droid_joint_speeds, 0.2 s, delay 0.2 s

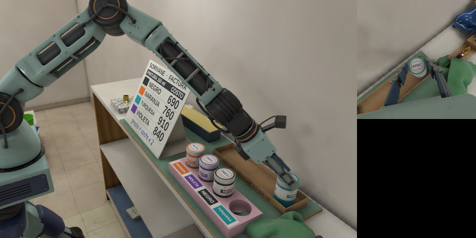R joints 9 50 -39 91 93 26 101, 647 -404 107, 60 -32 -73, -47 -88 1, 56. Torso joints 363. Base. Camera 69 -786 597, 46 76 -46, 86 -51 1

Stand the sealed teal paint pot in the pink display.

[-0.02, -0.25, -0.07, 0.11, -0.25, 0.12, 0.07, 0.66, 0.000, 0.000, 0.000, 0.00]
